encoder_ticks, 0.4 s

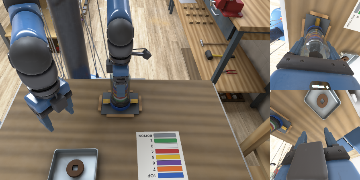R joints 12 29 74 0 -103 -29, 598 -324 174, 0 0 -100, 29 -96 0, 62. L joints -32 38 51 0 -88 -91, 561 -85 124, 0 0 -100, 84 -54 0, 72. Torso joints 845. Base. Camera 950 -355 653, -49 43 -76, 61 79 6
2183,2384,2886,2048,877,1723,62,1683,2476,2624,2047,1046,1015,72,845,0,0,2048

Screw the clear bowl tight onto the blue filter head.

2184,2383,2886,2049,877,1723,62,1682,2478,2618,2049,1048,438,62,845,0,0,2048
